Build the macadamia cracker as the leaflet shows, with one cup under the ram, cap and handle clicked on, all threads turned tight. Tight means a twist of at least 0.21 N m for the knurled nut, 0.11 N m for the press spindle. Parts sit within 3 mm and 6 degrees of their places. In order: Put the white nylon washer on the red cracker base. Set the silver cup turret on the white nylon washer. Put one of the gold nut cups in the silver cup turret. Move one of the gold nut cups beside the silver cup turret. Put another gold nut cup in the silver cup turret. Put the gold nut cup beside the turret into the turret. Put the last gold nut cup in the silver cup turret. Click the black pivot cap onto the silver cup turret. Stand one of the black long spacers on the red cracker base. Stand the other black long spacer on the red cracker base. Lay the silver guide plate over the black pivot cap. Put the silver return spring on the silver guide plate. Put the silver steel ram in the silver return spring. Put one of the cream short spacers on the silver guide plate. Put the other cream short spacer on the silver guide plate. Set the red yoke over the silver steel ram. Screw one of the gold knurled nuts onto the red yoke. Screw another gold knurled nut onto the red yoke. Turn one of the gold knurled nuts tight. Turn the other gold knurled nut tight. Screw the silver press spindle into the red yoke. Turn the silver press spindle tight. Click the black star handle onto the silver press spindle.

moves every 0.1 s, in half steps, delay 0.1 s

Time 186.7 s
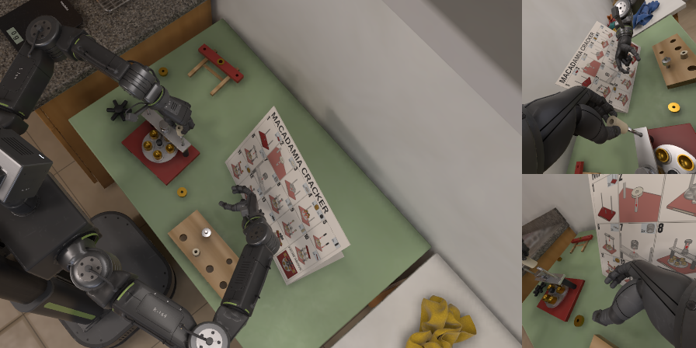C571 R495857354420547537556537575048t512509605i520569605m506570605r492534556l482533550e485813254 L461837396500600500405500531012t513475605i520449606m505451605r492464547l482464543e376806444

L493506498
L494510499
L496512501
L497512500
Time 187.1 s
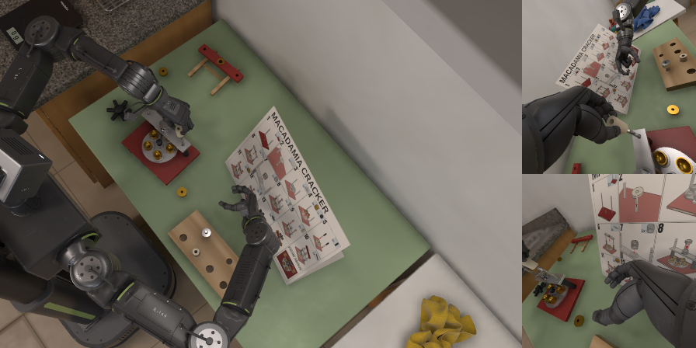C571 R495857354420547537556537575048t512509605i520569605m506570605r492534556l482533550e485813254 L460837396501600496405503531012t513475605i520449606m505451605r492464547l482464543e375808445

L497510500
L497508500
hold
Lt500486496m500505498r499499500
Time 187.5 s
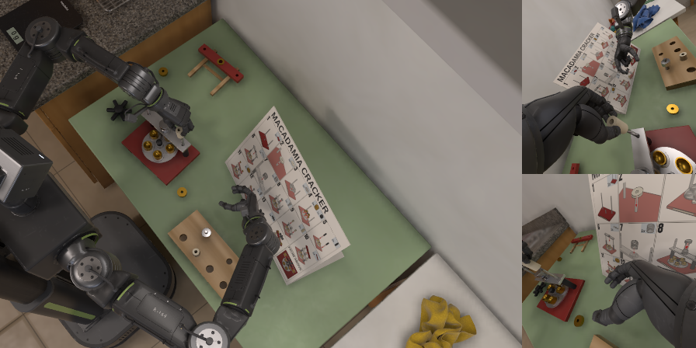C571 R495857354420547537556537575048t512509605i520569605m506570605r492534556l482533550e485813254 L460839396501600496405503531012t513475605i520449606m505451605r492464547l482464543e375809445

hold
L497500500
hold
hold
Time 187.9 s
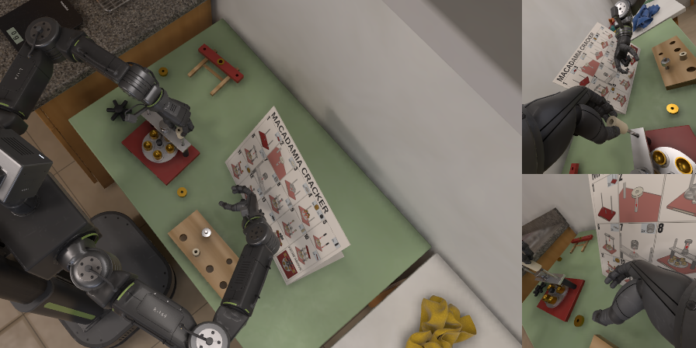C571 R495857354420547537556537575048t512509605i520569605m506570605r492534556l482533550e485813254 L460840396501600496405503531012t512475605i520449606m505450605r491464547l482464543e375809445

L497506500t501491498i499506498m500504499
L497514500497500500500
L497518500m499504498
L496518501t502490497
